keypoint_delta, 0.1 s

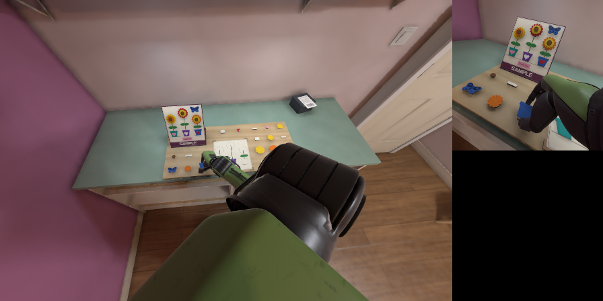R -121 713 363, -38 93 -3, -20 -5 98, 20, tips 15 22 124, 15 70 125, 7 45 65, -10 42 58. Base. Head -46 57. Camera 756, 0 84 54, 100 0 0

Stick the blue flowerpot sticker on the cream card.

R500496499497498515503500486t501506499i501494499m500500500r500500500 B500500500
